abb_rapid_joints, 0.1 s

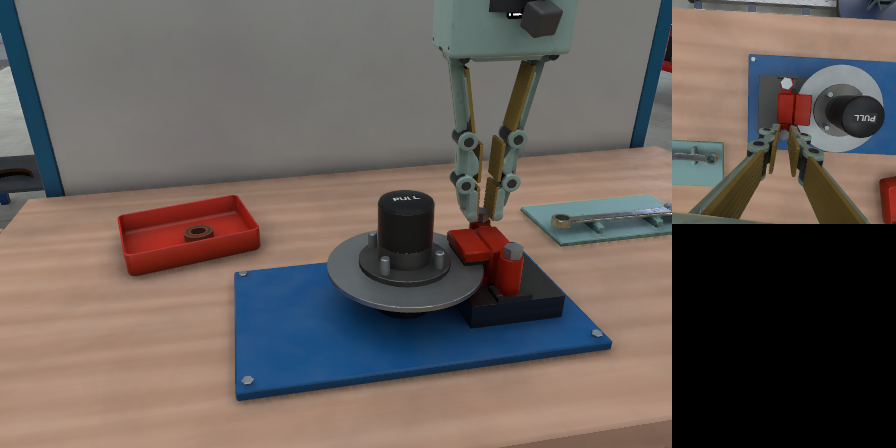R joints 40 46 88 0 47 -35, 695 -560 113, 0 0 -100, 8 100 0, 15. Torso joints 145. Camera 144 -305 372, 89 -14 -44, -16 -99 -3
MoveAbsJ [40.2,45.9,87.7,0.2,46.5,-35.5], vmax, fine, tool0;
g_MoveTo 14.9;
Set_torso [144.6];

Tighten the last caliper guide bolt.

MoveAbsJ [40.2,45.9,87.7,0.3,46.5,-14.6], vmax, fine, tool0;
g_MoveTo 0.0;
